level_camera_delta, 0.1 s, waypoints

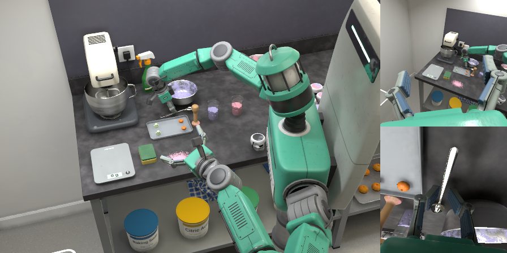R -136 1292 1746, 34 94 9, -26 0 97, 18. L -64 856 992, -55 7 83, 77 -35 53, 116. Base. Camera 1322, -3 63 78, 100 4 0

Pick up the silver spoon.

R508513502501500496500 L500500499500500500500 B500500500
